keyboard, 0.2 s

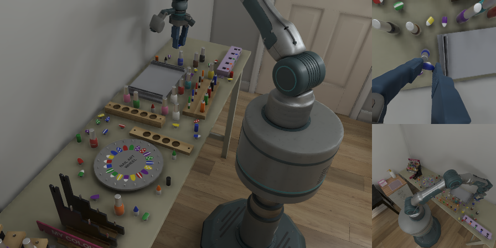R -10 758 1480, -5 100 -6, -71 -7 -70, 25. Base. Camera 1672, 3 64 76, 100 -5 0

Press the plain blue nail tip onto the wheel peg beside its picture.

> a12 f1 s46 e6 x25
